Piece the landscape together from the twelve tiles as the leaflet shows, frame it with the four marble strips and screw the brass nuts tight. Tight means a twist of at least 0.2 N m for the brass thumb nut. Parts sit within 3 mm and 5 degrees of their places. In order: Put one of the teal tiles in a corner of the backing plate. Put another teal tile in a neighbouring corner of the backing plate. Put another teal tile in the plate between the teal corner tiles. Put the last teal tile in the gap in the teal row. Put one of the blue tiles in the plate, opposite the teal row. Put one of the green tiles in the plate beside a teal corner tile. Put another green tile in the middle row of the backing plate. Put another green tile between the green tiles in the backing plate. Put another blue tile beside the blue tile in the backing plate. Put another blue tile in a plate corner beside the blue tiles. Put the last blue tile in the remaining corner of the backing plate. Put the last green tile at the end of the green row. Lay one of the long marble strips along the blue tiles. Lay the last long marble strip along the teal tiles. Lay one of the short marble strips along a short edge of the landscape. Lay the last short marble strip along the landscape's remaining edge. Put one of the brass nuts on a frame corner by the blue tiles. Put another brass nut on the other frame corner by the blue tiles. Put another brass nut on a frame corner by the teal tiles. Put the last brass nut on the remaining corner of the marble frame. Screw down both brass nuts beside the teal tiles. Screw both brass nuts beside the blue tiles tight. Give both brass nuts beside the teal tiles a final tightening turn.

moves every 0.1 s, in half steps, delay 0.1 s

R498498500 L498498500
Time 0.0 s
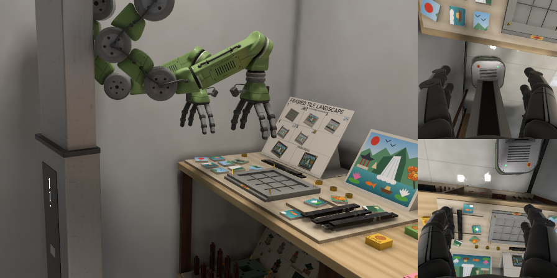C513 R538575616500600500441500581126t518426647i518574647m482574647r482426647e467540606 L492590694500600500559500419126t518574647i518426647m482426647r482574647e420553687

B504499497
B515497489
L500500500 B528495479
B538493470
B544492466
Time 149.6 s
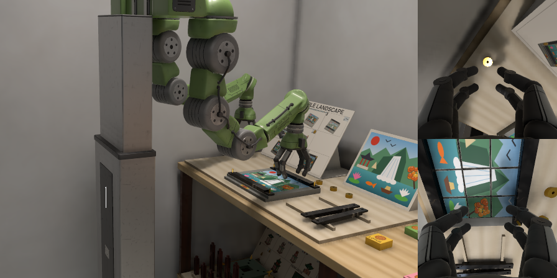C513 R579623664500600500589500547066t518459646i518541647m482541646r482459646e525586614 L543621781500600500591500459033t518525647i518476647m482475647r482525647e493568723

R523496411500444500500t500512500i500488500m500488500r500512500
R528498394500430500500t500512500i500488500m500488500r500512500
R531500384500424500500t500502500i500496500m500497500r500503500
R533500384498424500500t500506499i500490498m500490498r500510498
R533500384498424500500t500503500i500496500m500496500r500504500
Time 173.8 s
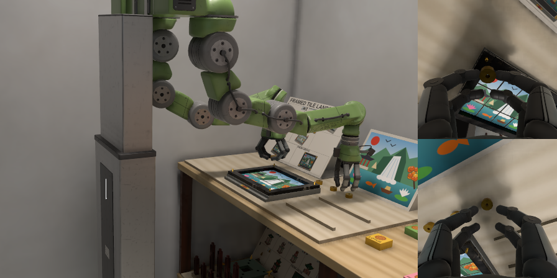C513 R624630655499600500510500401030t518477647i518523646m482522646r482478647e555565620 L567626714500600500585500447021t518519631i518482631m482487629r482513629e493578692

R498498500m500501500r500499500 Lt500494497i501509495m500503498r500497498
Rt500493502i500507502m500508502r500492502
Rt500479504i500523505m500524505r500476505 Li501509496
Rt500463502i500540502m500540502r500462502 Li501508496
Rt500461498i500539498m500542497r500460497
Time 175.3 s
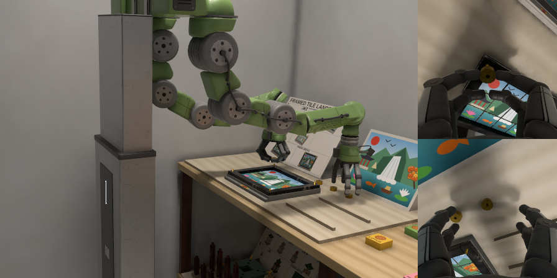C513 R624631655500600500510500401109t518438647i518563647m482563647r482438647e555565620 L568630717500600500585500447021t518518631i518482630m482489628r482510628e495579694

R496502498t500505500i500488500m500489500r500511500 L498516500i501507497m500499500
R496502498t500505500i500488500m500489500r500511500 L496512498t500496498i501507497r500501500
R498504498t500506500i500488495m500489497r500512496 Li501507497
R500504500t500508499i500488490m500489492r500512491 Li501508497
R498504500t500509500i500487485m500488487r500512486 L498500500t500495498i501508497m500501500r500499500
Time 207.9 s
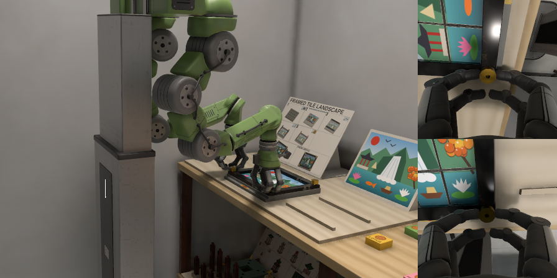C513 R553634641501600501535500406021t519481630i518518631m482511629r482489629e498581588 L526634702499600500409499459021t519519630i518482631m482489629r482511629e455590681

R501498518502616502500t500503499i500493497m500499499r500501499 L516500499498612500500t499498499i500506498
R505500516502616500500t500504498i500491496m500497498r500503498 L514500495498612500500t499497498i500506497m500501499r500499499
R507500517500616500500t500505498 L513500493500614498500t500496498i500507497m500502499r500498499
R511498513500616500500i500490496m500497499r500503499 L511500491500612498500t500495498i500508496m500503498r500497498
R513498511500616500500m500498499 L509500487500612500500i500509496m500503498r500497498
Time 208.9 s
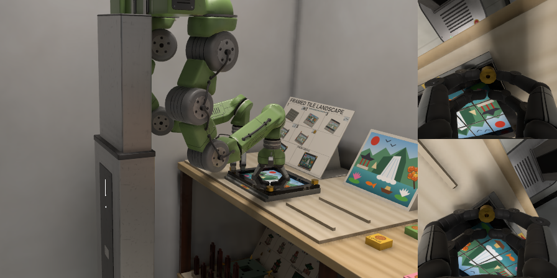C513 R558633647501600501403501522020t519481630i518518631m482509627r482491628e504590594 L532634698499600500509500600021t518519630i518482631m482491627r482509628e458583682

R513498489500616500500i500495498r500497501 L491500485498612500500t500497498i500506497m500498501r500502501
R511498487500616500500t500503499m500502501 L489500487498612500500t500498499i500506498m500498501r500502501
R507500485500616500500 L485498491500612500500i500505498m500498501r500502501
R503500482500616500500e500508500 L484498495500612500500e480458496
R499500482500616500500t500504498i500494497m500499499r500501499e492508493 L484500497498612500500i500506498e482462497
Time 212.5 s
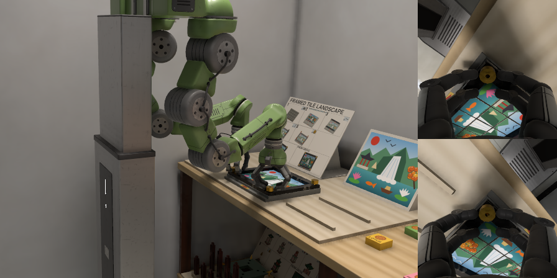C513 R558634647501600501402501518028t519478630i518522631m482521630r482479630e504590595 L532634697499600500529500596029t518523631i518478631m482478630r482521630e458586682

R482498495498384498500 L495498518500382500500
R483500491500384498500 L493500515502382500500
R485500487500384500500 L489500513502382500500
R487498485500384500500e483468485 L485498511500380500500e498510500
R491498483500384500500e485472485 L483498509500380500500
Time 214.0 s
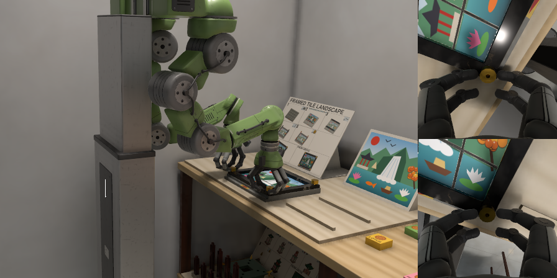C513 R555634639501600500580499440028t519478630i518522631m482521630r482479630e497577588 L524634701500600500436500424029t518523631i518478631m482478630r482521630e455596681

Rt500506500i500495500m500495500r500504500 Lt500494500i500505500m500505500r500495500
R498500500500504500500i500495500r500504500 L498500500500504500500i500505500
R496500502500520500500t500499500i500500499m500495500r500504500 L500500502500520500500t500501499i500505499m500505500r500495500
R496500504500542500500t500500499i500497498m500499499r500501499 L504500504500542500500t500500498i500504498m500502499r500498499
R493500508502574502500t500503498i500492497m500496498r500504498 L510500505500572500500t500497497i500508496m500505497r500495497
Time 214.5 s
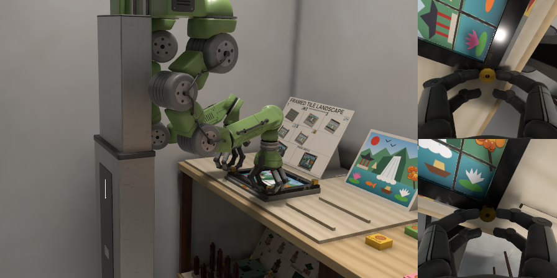C513 R554633639501600500576499435023t519481631i518520631m482517630r482483630e497577588 L524634701500600500431500428023t518519631i518481631m482483630r482517630e455596681

R491498513502598500500t500506497i500489495m500493496r500507496 L512498505500598500500t500493497i500510495m500507496r500493496
R491498515500610500500t500506497i500489495m500493496r500507496 L514498503500610500500
R495498516502612500500t500507497i500488495m500494497r500507497 L516498501500612500500t501492497i500512495m500506498r500494498
R499498518502612500500t500507497i500488495m500496499r500504499 L516498497500612500500
R503498516500612500500 L514498495500612500500t500492497
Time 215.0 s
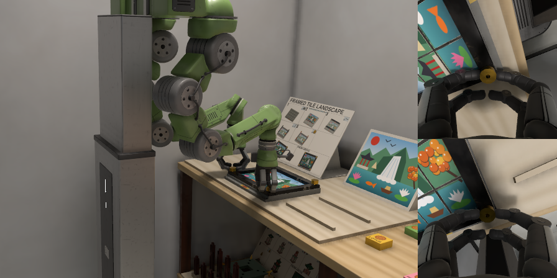C513 R553634643501600501500501400020t519482630i518518630m482509626r482490626e498581589 L528634703499600500400499506020t518519630i518483630m482491626r482509626e458593682

R505498516500612500500m500499501r500501501 L513498491498612500500i500511495
R509498515502612500500t500506497i500490496m500501501r500499501 L511498487498612500500t500494497i500510496m500499501r500501501
R511498511502612500500t500505498i500491497m500503502r500497502 L509498485498612498500t500495498i500508497m500497502r500503502
R513498509502612500500t500503499i500493498m500504502r500496502 L505498484498612498500t500496498i500506497m500496502r500505502
R514500505500612502500i500494498m500505502r500495502 L501500484500612500500t500497499i500505498m500495502r500505502
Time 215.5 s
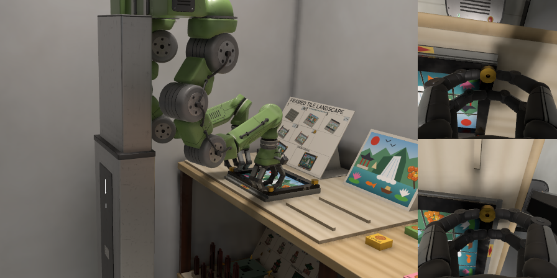C513 R555633646501600501414501449020t519482630i518518631m482508627r482491627e502586592 L532634700499600500454500589021t519519631i518482631m482492627r482508627e460590682

R516500501500612502500t500502499i500495498r500496502 L499500482500612500500i500504498m500496502r500504502
R516500499500612500500m500503501 L495498484500612500500i500505498
R514498495500614500500t500503498m500501500 L491498485498612500500t500496498i500506497m500500501r500500501
R513498491500612500500t500505498i500493497m500498499r500502499 L489500487498612500500t500495498i500507497m500502499r500498499
R511500489500612500500t499506497i500491496m500496498r500504498 L487500487500612500500i500508496
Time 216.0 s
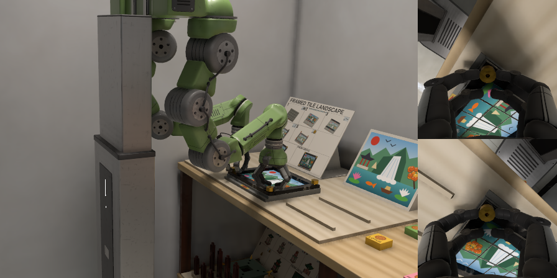C513 R559633647500600500413500549021t519481631i518518631m482513629r482486629e505590595 L531634696499600500553500585021t519519631i518481631m482487630r482513629e458586682

R509500487500612500500t499507497i500490496m500495498r500505498 L483498491500612500500i500509496m500502498r500498498
R505498484502612500500e502510500 L482498495498612500500e478466496
R503498482500614500500m500499500e494510496 L482500499498612500500
R499500484500612500500t501506497i500492496r500499500e494510496 L482498501498612500500m500501500r500499500
R495500484500612500500t501505497i500493496m500502501e492512493 L484498505500612500500
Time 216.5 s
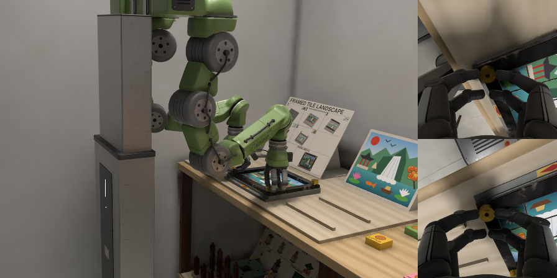C513 R562633643501600501498499600020t518481631i518518631m482508627r482491627e505594595 L528634694499600500600501497021t519518631i518481631m482489628r482511628e453580681

R491500485500612500500t500504498i500494497m500503501r500497501e490510493 L485500509500612500500
R489500487500612502500i500495498m500504502r500497502 L487498511498612500500i501509496
R487498489502612502500r500497501e496502498 L489498513498612500500i501509496m500499500r500501500e492494495
R485498491502614500500e487502489 L493500515500612500500t500496498i501508496m500499501r500501501e496502498
R482500495500606500500e491498491 L495500516500606500500i501508496m500498501r500502501e498500498
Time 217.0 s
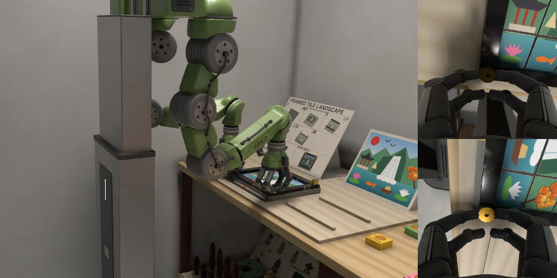C513 R560633639500600501585499553021t518481631i518518631m482512629r482488629e503596593 L524634696499600500548500412021t519518631i518482631m482490628r482510628e449576680

R488500497500566500500i500494497m500499499r500501500e494506496 L497498510500568500500i501507497e500496498
R496500500500524500500t500505498i500493497 Lt500497499i501507497
L500498500500504500500i501507497
Rt500504499i500495498m500501501r500499501 Lt500496498i501507496
Rt500504498i500494497r500499500 Li501508496m500501500
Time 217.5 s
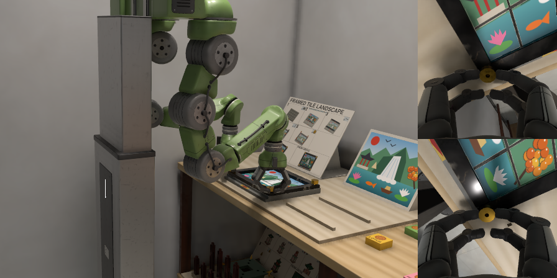C513 R558634638501600501600499505021t518481631i518518631m482512628r482488629e501597592 L523634698499600500500500400021t519519631i518482631m482488629r482512629e449576680

Ri500496498m500502501r500498500 Li501508496r500499500
Li501508496
Rt501503498 Lt500495498i501508496
Rt501504498i499494497m500499499r500501500 L500498498i501508496
Rt500505498i499492497m500497499r500503499 Lt500496498i501508496
Rt500506497i499491496m500496498r500504498 Li501508496
Rt500507497i499490495m500495498r500505498 Li501508496r500501500
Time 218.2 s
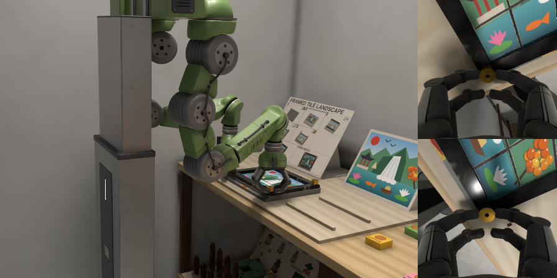C513 R558634638501600501600499505021t518481631i518518631m482512629r482488628e501597592 L523634698499600500500500400021t519518631i518482631m482489629r482511628e449576680

Ri499489495 Li502507496m500499500
Rt500504499i500495498m500499500r500501500 Lt500498499i501504498
Rt499500500i500500501m500503501r500497501 Lt500500501i500501500m500501500r500499500
R502498500500474500500t500499500i500501500m500504501r500496501 L502498494500474500500t500501500i500499500m500499500r500501500
R510500503500428500500t500498500i500502500m500504501r500496501 L503498488500428500500t500502500i500499500m500498500
R514500505498394500500t500498499i500502499m500504500r500496500 L505500484502394500500t500503499i500498499m500497500r500503500
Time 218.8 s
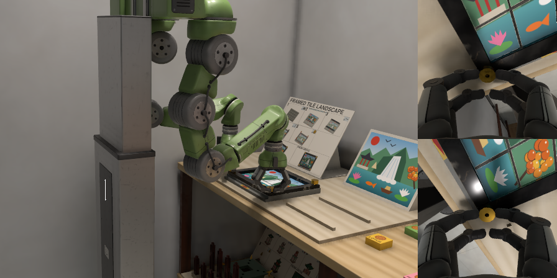C513 R558633638501600501599499512023t518481631i518519632m482511628r482489628e501597592 L523633698499600500507500400023t519519632i518480632m482489629r482511628e449576680

R513500507498384498500t500497500i500502499m500504500r500496500 L505500484502384500500t500503499i500498499m500497500r500503500
R511500511500384498500t500496499i500503499m500504500r500496500 L509500485500382500500i500496499m500493501r500508501
R509500515500384500500t500498500i500502500m500506501r500495501 L513500489500382500500m500493502
R507498517500384500500t500501500i500501500m500506502r500495502 L515500491500384500500i500500499r500506502
R503498516500382500500r500496502 L516498495502384500500i500502500m500497501r500503501
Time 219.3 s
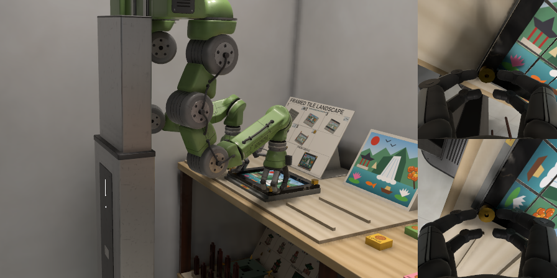C513 R561634641500600501541499591030t518476631i518522631m482517628r482483628e504594594 L526634694499600500589501455031t519522631i518476631m482482629r482519629e451582681

R497498516500382498500r500497502 L516500499502384500500
R493498515500384498500r500498501 L516500503500384500500t500499500m500499500
R489498515500384498500m500501501 L513500507500382500500
R487498513500384500500 L513498511502382500500
R485500509498384500500 L511498513502384500500
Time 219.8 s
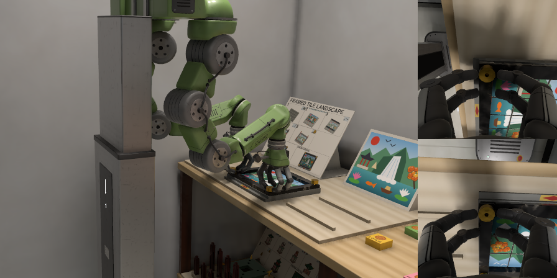C513 R561633646501600501438500579029t518478631i518523631m482521630r482479631e505590595 L530634694499600500582501558028t519522631i518478631m482479630r482522630e457587682

R483500507500384498500 L507498515500384500500
R482500503500384498500 L503500516500384500500
R480498498500384498500 L499498518502384500500e506506502
R480498494500384500500 L495498516502384500500
R483498493500384500500 L491500515502382500500
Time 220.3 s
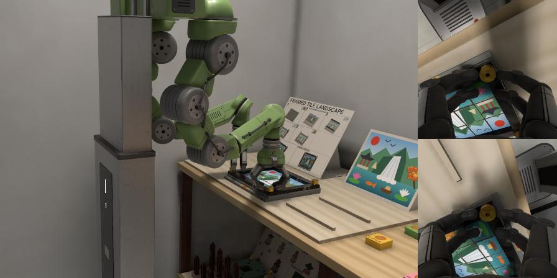C513 R557634647501600500402501483029t518478631i518523631m482522631r482478631e503586593 L532633699499600500487500599028t519522631i518478631m482478630r482522630e460591682

R485500489500384498500 L489500515502384500500
R487500487500382498500 L487498511500384500500
R491498483498384500500 L483498507500384500500
R493498481498384500500 L482498505502384500500e488508497
R497500482500384500500 L482500501502384500500e486502495
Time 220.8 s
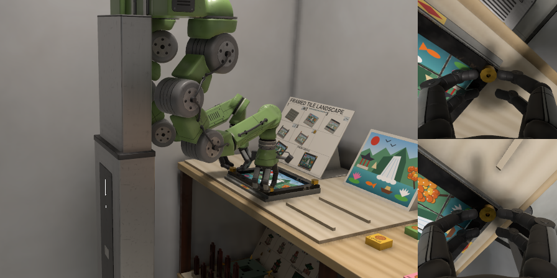C513 R553634644500600500469501405029t518478631i518523631m482522631r482478631e499581590 L529633702499600500406499535028t519522631i518478631m482478630r482522630e459594682

R501500482500382498500 L480500496502382500500e484502495
R505498482500382498500e492496495 L480500494500382500500e482500495
R509498485500384498500 L485500491500384500500e486504495
R509500489500410500500 L489500491500410500500e488506497
R504500494498454500500 L494498496502456500500
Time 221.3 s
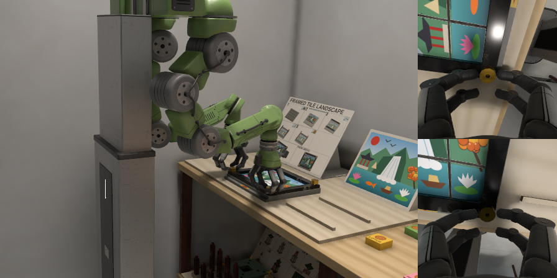C513 R554633640501600501570500428029t518478631i518523631m482522631r482478631e497578588 L525634701499600500425499434028t519522631i518478631m482478630r482522630e455595681

L496500498500488500500
R498500500500500500500 L498500498500498500500
hold
L500498500
Rt500505500i500495500m500495500r500505500 Lt500495500i500505500m500505500r500495500
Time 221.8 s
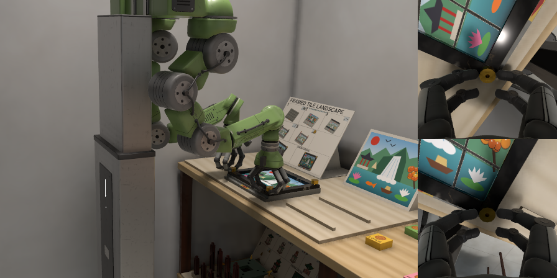C513 R555634639500600501583500444029t518478631i518523631m482522631r482478631e497577588 L524633701499600500440500420028t519522631i518478631m482478630r482522630e454595681

L500500500500502500500
R498498500500512500500t500505500i500495500m500495500r500505500 L500500500500512500500i500505500m500505500r500495500
R496498502500530500500t500500499i500498499m500499499r500501499 L502500504500530500500t500500499i500502499m500501499r500499499
R494500506500558500500t500502497i500494496m500496497r500504497 L506500506500558500500t500498498i500506497m500504498r500496498
R491500511500588500500t500505496i500490495m500492496r500507496 L512500507500588500500t500495497i500510495m500507496r500493496
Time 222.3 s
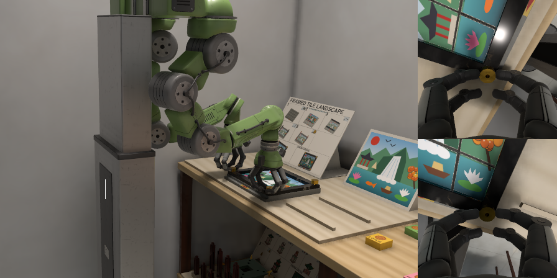C513 R554634639500600500573500431023t518481631i518519631m482517630r482483630e497577588 L525634701499600500428499431023t519520631i518481631m482483630r482517630e455595681

R491498515502606500500t500506497i500490495m500492496r500508496 L514500505498606500500t500494497i500510495m500508496r500492496
R495498516502612500500t500507497i500489495m500493497r500507497 L516498505498612500500t500492496i500511495m500507497r500493497
R497498518500614500500t500508498i500488496r500505499 L516498501500614500500t500491497
R501498518500614500500t500508497m500497500 L516498497500614498500
R505498516502614500500t500507497r500501501 L515498493498614498500m500501501r500499501
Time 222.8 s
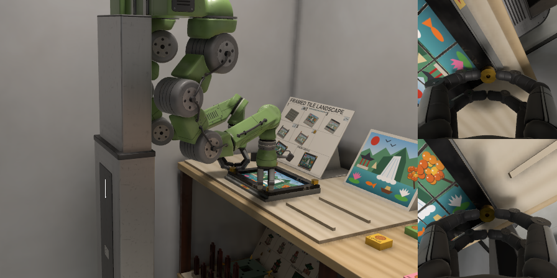C513 R553634643501600500483500401020t518482631i518518631m482507626r482493626e499582589 L529634702499600500402499522020t519519631i518483630m482493626r482507626e458592682

R507500515502612500500t500505497i500490495m500501501r500499501 L515498491498614500500t500493496i500509496m500499501r500501501
R511500513500612502500t500504498i500492497m500503502r500497502 L513498487500614500500t500494497i500508497m500498502r500502502
R513500509500614502500t500503498i500494497m500504502r500496502 L509498485500614500500t499496498i500506498m500496502r500504502e500482500
R515500507502614500500t500502499i500495498m500505502r500495502 L507500485498614500500i500505498m500495502r500505502e498480500
R516500503502614500500i500496498 L503500482498614500500t500497499i500504499m500496502r500504502e494482500
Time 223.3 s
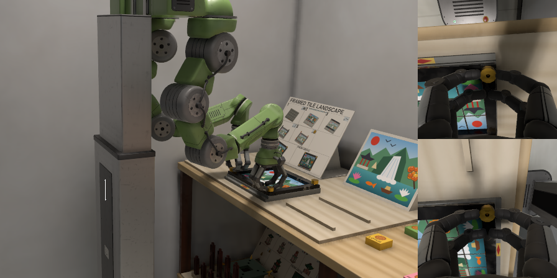C513 R556633647500600500406501466021t518482631i518518631m482510628r482490628e502587593 L532633699499600500471500596021t518519631i518482631m482490628r482510628e460588682

R516498499500612500500m500503501r500497501 L499498482500614498500i500504499r500503502e490486497
R516498497500612502500i500495498m500501500r500499500 L495498482500614498500t500496498i500505498r500501500e488486497
R515500493500614500500t500504498i500493497m500499499r500501499 L491500485498612500500e488484497
R513500489500614500500t500505498i500492497m500497499r500503499 L489500487498612500500i500506497m500501499r500499499e486484497
R511500487502614500500t500506497i500491496m500496498r500504498 L487500489500614500500t500495498i500508497m500502499r500498500e484482497
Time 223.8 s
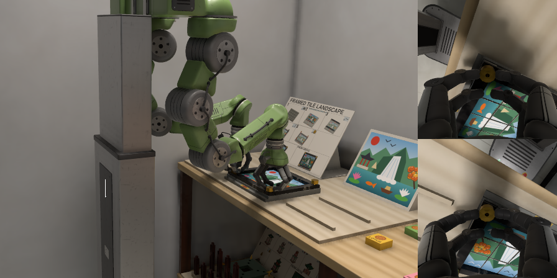C513 R560634646501600500424500564021t518481631i518518631m482512629r482487629e505590595 L531634695499600500568501573021t518518631i518481631m482487629r482513629e457584682

R507498485502614500500t500507497i500490496m500496498r500504498 L483500491500616500500i500509496m500503499r500497499
R503498484500612500500t500506497i500491496r500502499 L482498495500614500500t500495498i500510496m500503499r500497499
R501500482500612502500m500499500 L482498499500614500500
R497500482500614502500t500505498i500492497m500501501r500499501 L482498503500614500500i500509496m500500499r500500499
R493500483500614500500i500493497m500502501r500498501 L483500507498614500500t500496498i500508496m500499500r500501500
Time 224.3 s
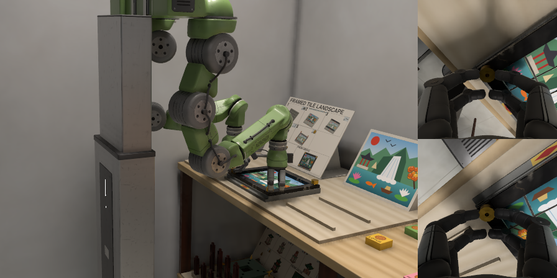C513 R562634642500600501518499598020t518482631i518518631m482508627r482491627e505594595 L527633694499600500597501476021t518518631i518481631m482490628r482510628e452579681

R491500485500614500500t500504498i500494497m500503501r500497501 L485500509498614500500t500497498i500507497m500498501r500502501
R487500487502614500500t500503499i500495498m500503502r500497502e489502491 L487498511500614500500m500498501r500502501e492496497
R485500491502612500500e487500489 L491498513500614500500i500506497m500498501r500502501e496504498
R483500493500612500500 L495500516500614500500
R486500495500588502500 L497500512500590500500i500507497
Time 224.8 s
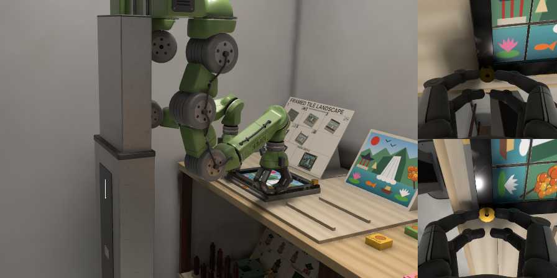C513 R559634639501600501594499533021t518481631i518518631m482512629r482488629e502596593 L523634697499600500527500404021t518518631i518481631m482488629r482512629e449577680

R492500499500544502500 L500498506500544500500m500501500r500499500
R498500500500512500500 Lt500496498i500508496m500501499
Li500508497
Lt500497498i499507497r500501500
Rt500502499i500498499 Lt500498499i500504499m500500501r500501500
Rt500500499i500499500 Lt500499500i500501500m500500501r500501500
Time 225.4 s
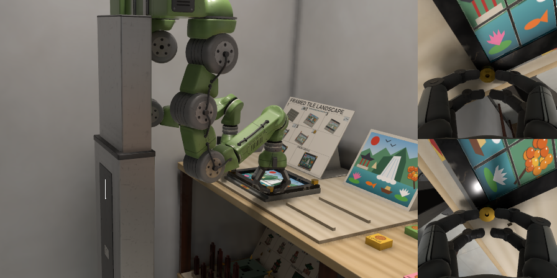C513 R558634638501600501600499504021t518481631i518518631m482512629r482488629e501597592 L523634698499600500497500400021t518518631i518481631m482489628r482512629e449575680

R504500500500472500500t500499500i500501500m500501500r500499500 L500498494500474500500t500501500i500499500m500499500
R510500503500426500500t500498500i500502500m500502500r500498500 L501500488500426500500t500502500i500498500m500498500r500502500
R514500505500396500500t500498500i500502500m500503500r500497500 L503500484500394500500t500503499i500498499m500497500r500503500
R513498507498386498500t500497500i500503500m500504500r500496500 L507500485502384500500t500503499i500497499m500496500r500503500
R511498511500384498500t500497500m500507501r500493501 L509500485502382500500i500496499m500493501r500507501
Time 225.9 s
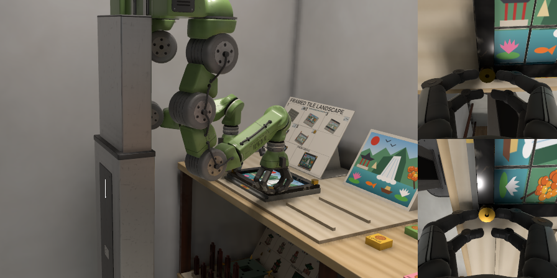C513 R560634639500600501582499557026t518479631i518521632m482514629r482485629e502596593 L524633696500600500551500414027t518521631i518479631m482486629r482514629e449578680

R509498515500382500500t500499500i500501499m500507501r500494501 L511500487500382500500t500501500i500498500m500493501
R505498516500382500500r500495501 L515498491500384500500i500501500r500505501
R503498516500384498500 L518498495500384500500m500497501r500503501
R499500516500384498500t501501499 L516500499500382500500t500499500
R493500515500384498500 L516500503500382500500
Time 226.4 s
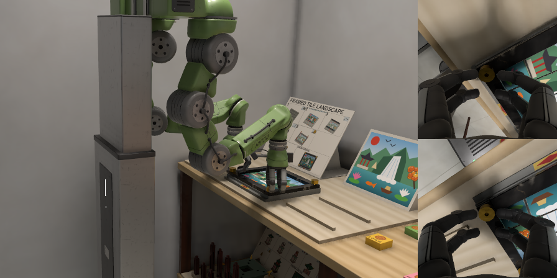C513 R562633643500600501488499599029t518477631i518522631m482521630r482479630e505593595 L528633694499600500600501505029t518523630i518478631m482479630r482521630e453583681

R489500515498384498500 L513500507502382500500
R487500513498384500500 L513498511502382500500
R485498511500384500500 L511498513500384500500
R483498507500384500500 L507500515500384500500
R482498503500382498500 L503500514502382500500
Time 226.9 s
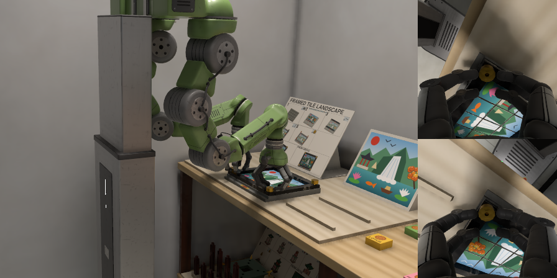C513 R559634647500600500407500536028t519478630i518522631m482522630r482478631e505589595 L532633696499600500541501591028t518522630i518478631m482479630r482522630e458588682

R480498498500384498500 L499498516502384500500
R480498494500384500500 L495498518500384500500
R483500491500384500500 L493500515500382500500
R485500489500384500500e485476485 L489500515502382500500
R487500487500384498500 L487498511502384500500
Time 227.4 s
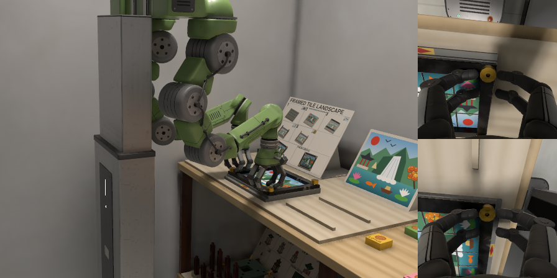C513 R554634646500600501424501435028t519478630i518522631m482522630r482478631e502585592 L531634701499600500438500579028t518522630i518478631m482479630r482522630e460592682

R489498485500382498500 L483498509500384500500
R493500481500384498500 L482500505500384500500
R499498482498384500500e490492493 L482500501502384500500e484502495
R501498482498384500500e490478493 L480500496502382500500
R505500482500384500500e492480495 L481500492500382500500
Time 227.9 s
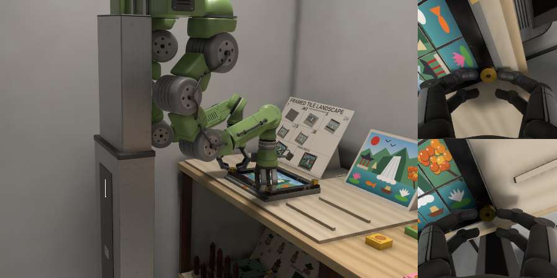C513 R553633642500600500522500402028t519478630i518522631m482522630r482478631e498580589 L527633702499600500402499483028t518522630i518478631m482479630r482522630e458595682

R507500485500384500500e494492498 L485498491500382500500e486508497
R509498489500408498500 L489500491500408500500e492502497
R504498494500454498500 L494498496500456500500
hold
L498500500500500500500
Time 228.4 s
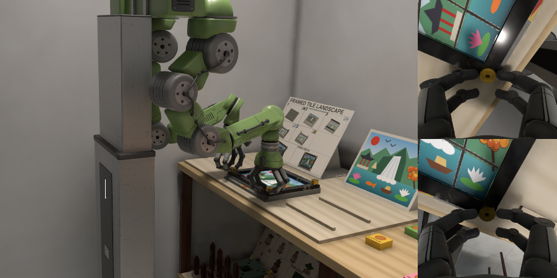C513 R555634639501600501582500443028t519478630i518522631m482522630r482478631e497577588 L524633701500600500439500420028t518522630i518478631m482479630r482522630e455596681

hold
hold
Rt500505500i500495500m500495500r500505500 Lt500495500i500505500m500505500r500495500
R498500500500504500500 L500498500500504500500
R496500502500520500500i500495500r500505500 L502498502500520500500i500505500
R494500504500542500500t499500500i500498499m500499500r500501499 L504500504500542500500t500500499i500502499m500501500r500499500
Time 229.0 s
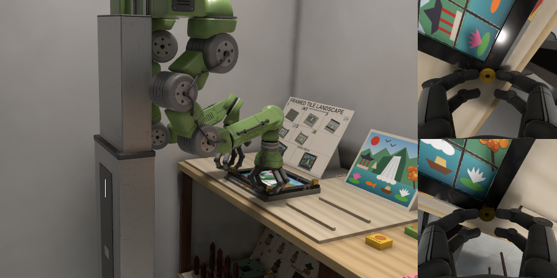C513 R555634639501600501581500442023t519481631i518520631m482518630r482481631e497577588 L524633701499600500439500421023t518519631i518480631m482482630r482518630e455596681

R491500507500572500500t500502498i500494497m500496498r500504498 L508500507500572500500t500498498i500506497m500504498r500496498
R491500513500598502500t500505497i500490495m500493496r500507496 L512500507500598500500t500494496i500509495m500507496r500493496
R493498515502610502500t500506497i500490495m500492496r500508496 L516500505500610500500i500510495m500508496r500492496
R495498518502614500500t500507497i500488495m500493497r500507497 L516498503500614500500t500492497i500511495m500507497r500493497
R499498518500614500500t500508497r500505499 L516498499498614500500
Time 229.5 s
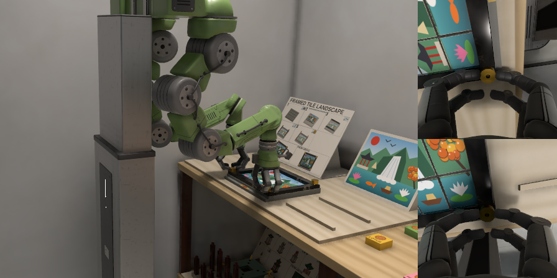C513 R553634642500600501524501403021t519481630i518518630m482511627r482489627e498581588 L527634702499600500402499480020t518519630i518483630m482489627r482511627e457594682

R503498516500614500500i500488495m500497500 L516498495498614500500m500502500r500498500
R507498515500614500500r500501500 L515498491500612500500i500510496
R509498515502612500500t500506497i500490496m500501501r500499501 L513498489500612498500t501493497i500509496m500499501r500501501
R513500511502612500500t500505498i500492497m500503502r500497502 L511498487498614498500t501494497i500508497m500498501r500502501
R515500507502614502500t500503498i500493497m500504502r500496502 L507500485498614500500t500496498i500506498m500496502r500504502e500480500
